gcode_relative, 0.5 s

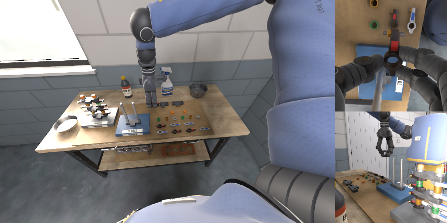R 621 -67 239, 0 1 -100, -99 16 1, 16, tips 0 -20 176, 15 19 178, -15 17 178. Base. Head -15 45. Camera 135 -26 656, 68 -18 -72, -26 -97 0

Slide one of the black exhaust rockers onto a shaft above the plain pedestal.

G91 G1 X19.5 Y105.1 Z28.7 A-0.3 B0.2 C0.5 S1.5
